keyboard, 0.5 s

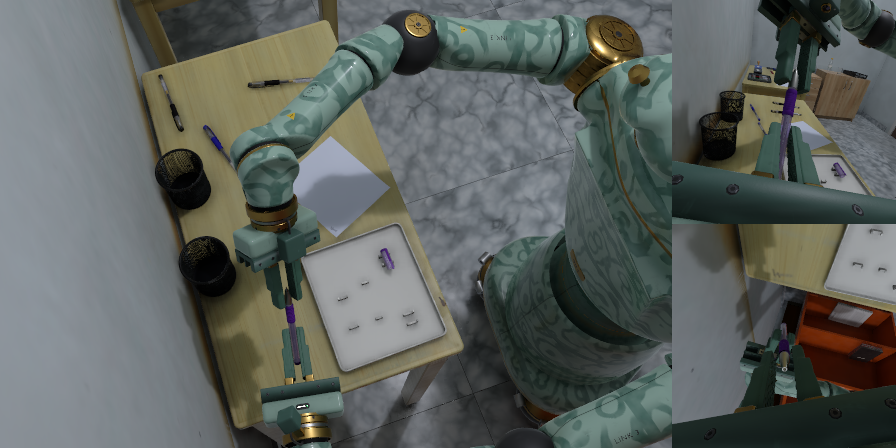R -98 911 265, 8 77 -63, 76 37 54, 19. L -91 961 214, -16 6 99, 99 5 16, 10. Base. Camera 1160, -3 92 38, 100 3 0

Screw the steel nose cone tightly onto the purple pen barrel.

R> d1 r1 k5 q49 j41 L> x10
